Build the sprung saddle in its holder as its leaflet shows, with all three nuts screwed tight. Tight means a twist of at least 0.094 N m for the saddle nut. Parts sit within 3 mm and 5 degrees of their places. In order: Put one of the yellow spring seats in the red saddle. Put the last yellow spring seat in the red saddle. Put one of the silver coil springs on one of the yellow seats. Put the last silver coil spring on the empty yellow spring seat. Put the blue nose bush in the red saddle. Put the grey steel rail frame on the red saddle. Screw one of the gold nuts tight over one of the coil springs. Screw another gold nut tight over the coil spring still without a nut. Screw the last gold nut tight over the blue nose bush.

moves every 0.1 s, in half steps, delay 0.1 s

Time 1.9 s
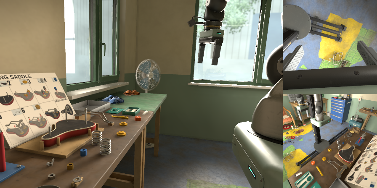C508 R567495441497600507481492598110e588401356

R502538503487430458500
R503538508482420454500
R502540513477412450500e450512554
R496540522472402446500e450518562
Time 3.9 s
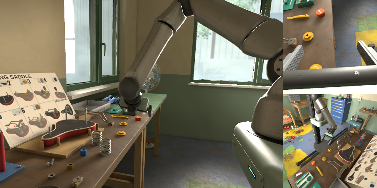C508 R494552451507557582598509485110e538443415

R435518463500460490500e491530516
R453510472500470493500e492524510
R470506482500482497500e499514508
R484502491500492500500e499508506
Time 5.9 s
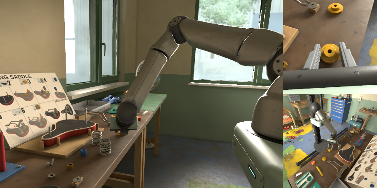C508 R479574452484558580598500520037e534464425

hold
R500500500
R500500500499500498463
hold
hold
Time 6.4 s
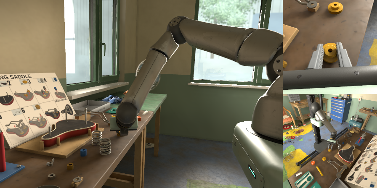C508 R479574452484558580598500520026e534465425

hold
R498496501
R498474501
R500446500e520458493
R500420500500498500500e531438488
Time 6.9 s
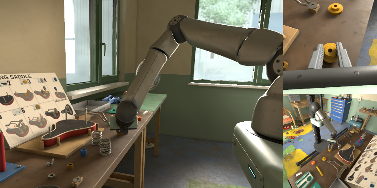C508 R479572452484558580598500520025e535463425

R498406501e536422478
R489400498500498500500e534422472
R473404497500498500500e523434467
R445422492500496500500e500458468
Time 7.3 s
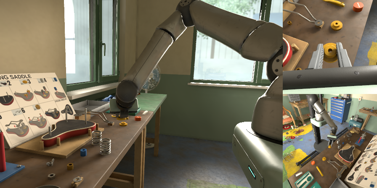C508 R478552451483558579598500522025e542447421

R419442486e477486474
R405464483500496500500e459510480
R399478481e449526482
R396490480501496502500e444536483
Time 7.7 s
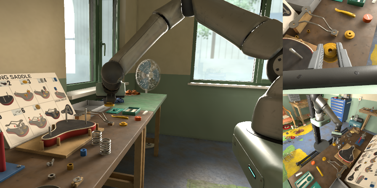C508 R462539449481558579597500524025e538443415

R396496480501496502500e440544481
R398500483500496500500e439548479
R398504483500496500500e440552476
R405508483501496502500e443554474
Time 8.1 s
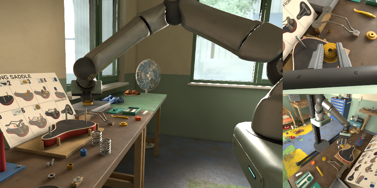C508 R439537444479559578597500526025e525452410

R415510483501496502500e447552473
R439514489e461544479
R462518495
R482512498
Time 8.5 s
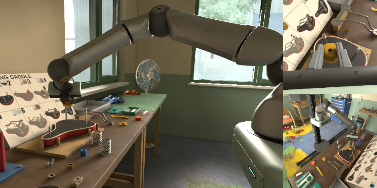C508 R421540441477559578596500528025e514463405

hold
hold
hold
R491500528
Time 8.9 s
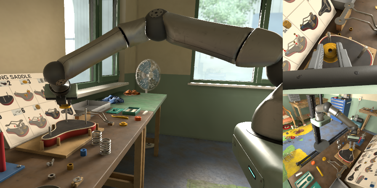C508 R419541441477558578596500528025e512466404

R483500556
R480502563
R483500553
R489502537
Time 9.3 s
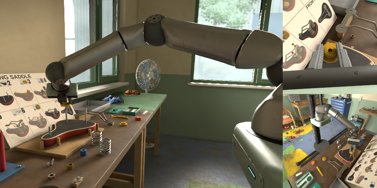C508 R415541451477558578596500528025e512469405

R493504522
R497508509
R498512501e498512504
R500512500e499512506
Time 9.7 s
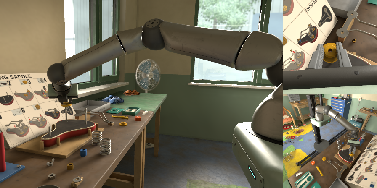C508 R414543456477558578596500528025e511473405

R500510500
hold
R500502500
hold
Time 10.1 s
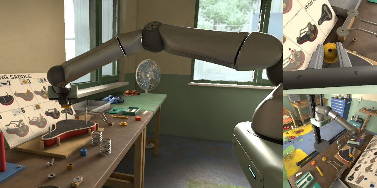C508 R414544456477558578596500528025e511475406

hold
R500524500
R500550500
R500562500
R500556500
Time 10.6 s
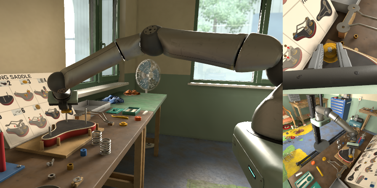C508 R414551456477558578596500528025e510478405

R501546502
R500534500e494528502
R500520500
R501516502500500500514
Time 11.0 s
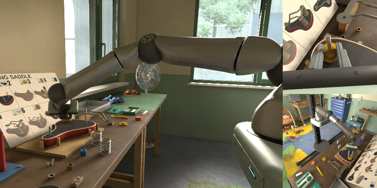C508 R414560456477558578596500528024e508484405

R500508500500500500512
hold
hold
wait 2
R500472500
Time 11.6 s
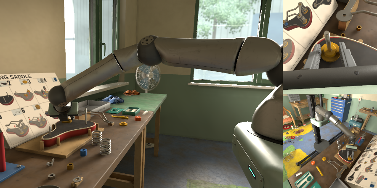C508 R414562456477558578596500528036e508486405

R500442500500502500500
R504416502500504500500e513450505
R513408505500504500500e522440511
R544420518500506500500e535430522
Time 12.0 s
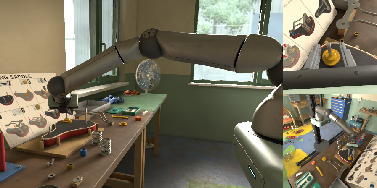C508 R414551456478558578596500527036e509479405

R574444529502508499500e552428532
R593472535502508499500e561434538
R598496536500508500500e562446537
R600514538500506500500e558460535
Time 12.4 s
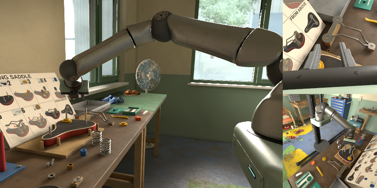C508 R428538461482557580597500522036e520463412

R598528536500506500500e555470533
R596536536500506500500e548480530
R593544535502508499500e542492529
R592550534502508499500e539500529
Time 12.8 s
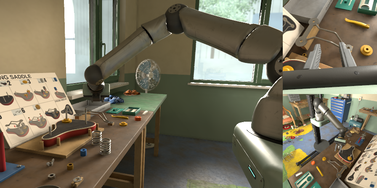C508 R450543469485557581598500518036e532456419

R588552531500506500500e537504528
R582550530500506500500e533508526
R573548527500506500500e529512524
R555538520e521512520
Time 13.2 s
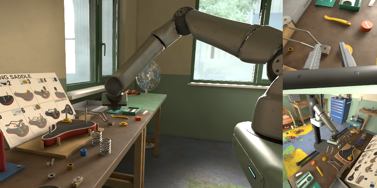C508 R469554476489556582599500513036e540457425

R538524513500502500500
R519514506
hold
hold
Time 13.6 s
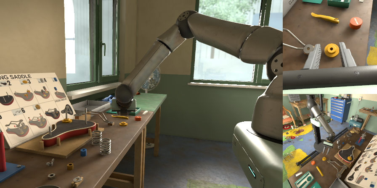C508 R478560479490556582599500512036e543459428

hold
R499516516
R497532531
R498540533
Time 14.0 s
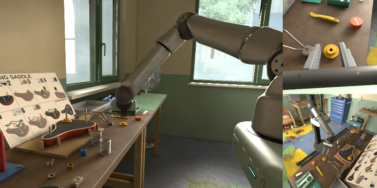C508 R478563482491556582599500511036e543460429

R498534526
R498530518e497532509
R497526509e499528508
R500524503
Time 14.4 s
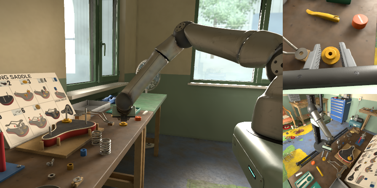C508 R477570487491556582599500511036e541467431

R498520501
R500516500
hold
hold
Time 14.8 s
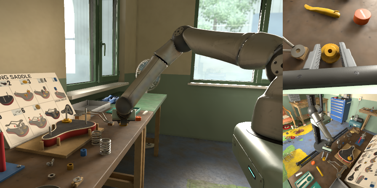C508 R477574487491556582599500511036e541471432

hold
R500500500500500500463
hold
hold
hold
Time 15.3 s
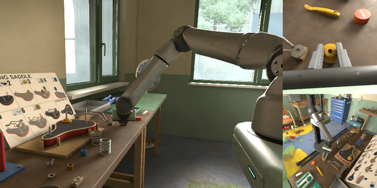C508 R477574487491556582599500511025e541471432

R498486497
R494464492
R487440482e504458488
R477424470e501448480
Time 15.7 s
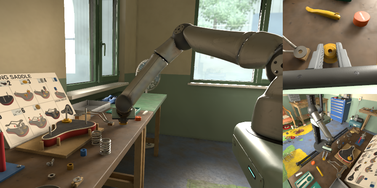C508 R477570486491556582599500511024e541468431

R471416462e496444473
R469414459e495444469
R469414459e497446468
R467414457e494450467
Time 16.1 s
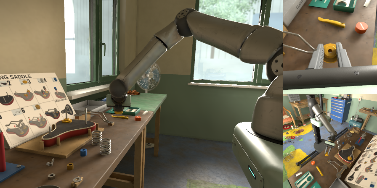C508 R471552478490556582599500512024e541456425

R462422449e489458466
R456436440e482470467
R450462435e468488468
R444492427e453510472
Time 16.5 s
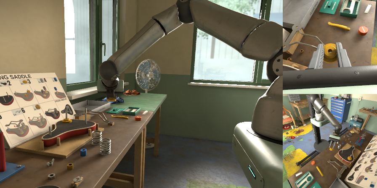C508 R463536467491556582599500511024e539446418

R441514422e443526474
R439522420e439532472
R443522425e442532470
R449520431e448532471
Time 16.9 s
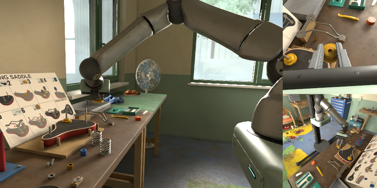C508 R450537450491556582599500511024e528450412

R458516444e457528474
R469512458e469522480
R482508474500500500500
hold
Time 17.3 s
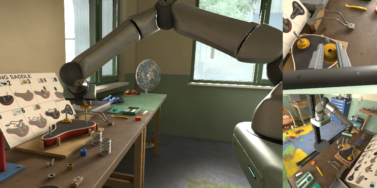C508 R441540438491556582599500511024e519456406

R499500498
hold
hold
R497500527
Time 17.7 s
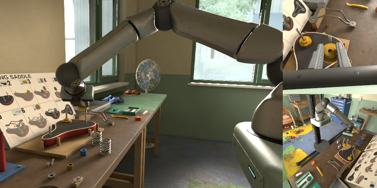C508 R440541436491556582599500511024e518457405

R493502553
R495502559
R495502549
R496504532e505512514
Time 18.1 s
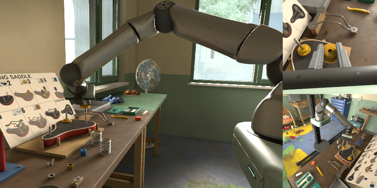C508 R439541446491556582599500511024e519458408

R498506518
R500508507
R501510502
R500512500
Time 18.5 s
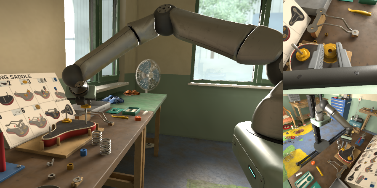C508 R438542450491556582599500511024e519460410

R500510500
hold
hold
hold
R500524500
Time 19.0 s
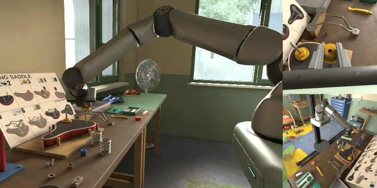C508 R438544450491556582599500511024e519461410

R500550500
R498560501e482542503
R500558500e486542505
R500548500e491534504
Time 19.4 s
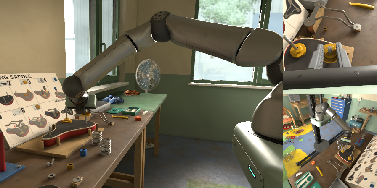C508 R438553450491556582599500511024e516467410

R499532498
R500522500
R500514500500500500514
R500508500500500500513
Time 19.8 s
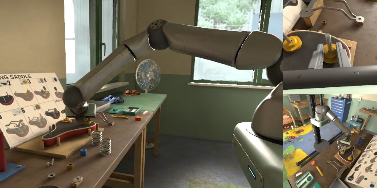C508 R438561450491556582599500511024e515472410

hold
hold
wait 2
R508484490
R517470476500498500500
